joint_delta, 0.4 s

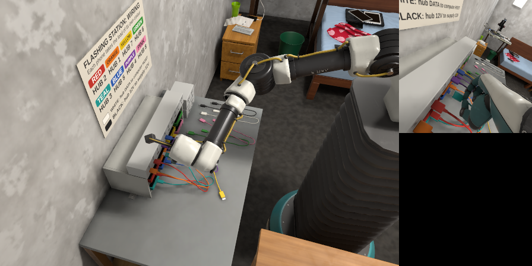R joints -16 72 70 57 -100 170, 152 -742 943, 2 -26 -97, -100 5 -3, 0, tips 17 38 107, 20 52 109, 7 44 64, -10 42 57, -22 41 52. Torso joints 438. Base. Camera 723 -563 1768, -64 -10 -76, -16 99 0

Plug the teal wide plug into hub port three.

R557469463453469460501t501507496i501492495m500500501r500500501l501500500 B500500500
